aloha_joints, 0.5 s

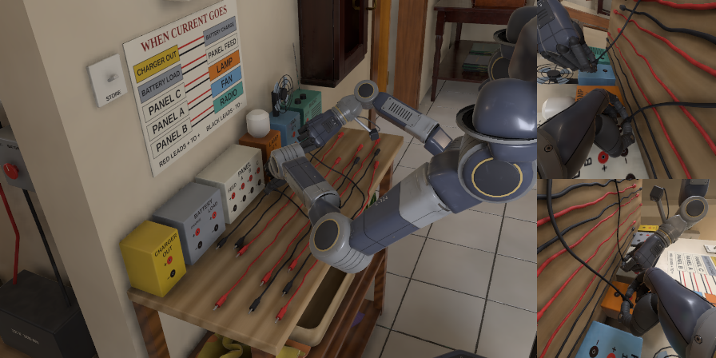R joints 32 27 -20 86 56 -71 -115, 605 -215 78, 77 -3 -63, 4 100 0, 2, tips 18 35 106, 18 57 108, 6 46 62, -10 44 55, -22 42 51. L joints 6 51 -61 60 49 -39 -61, 639 -73 22, 62 3 -78, -4 100 0, 1, tips 18 -35 107, 19 -57 108, 6 -45 63, -10 -43 55, -22 -42 51. Torso joints 553. Base. Camera 61 919 757, 43 -74 -52, -88 -46 -7
[0.106, 0.895, -1.069, 1.041, 0.860, -0.687, -1.063, 0.01, 0.018, -0.035, 0.107, 0.019, -0.057, 0.108, 0.006, -0.045, 0.063, -0.010, -0.043, 0.055, -0.022, -0.042, 0.051, 0.555, 0.467, -0.356, 1.495, 0.974, -1.244, -2.007, 0.02, 0.018, 0.035, 0.106, 0.018, 0.057, 0.108, 0.006, 0.046, 0.062, -0.010, 0.044, 0.055, -0.022, 0.042, 0.051, 0.553, 0.000, 0.000, 0.000]

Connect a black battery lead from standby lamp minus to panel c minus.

[0.074, 0.921, -1.056, 0.974, 0.908, -0.673, -1.100, 0.00, 0.018, -0.045, 0.102, 0.021, -0.047, 0.102, 0.006, -0.045, 0.062, -0.011, -0.043, 0.056, -0.022, -0.042, 0.050, 0.555, 0.467, -0.356, 1.494, 0.974, -1.244, -2.007, 0.00, 0.019, 0.043, 0.102, 0.020, 0.049, 0.103, 0.007, 0.046, 0.062, -0.010, 0.044, 0.055, -0.022, 0.042, 0.050, 0.553, 0.000, 0.000, 0.000]
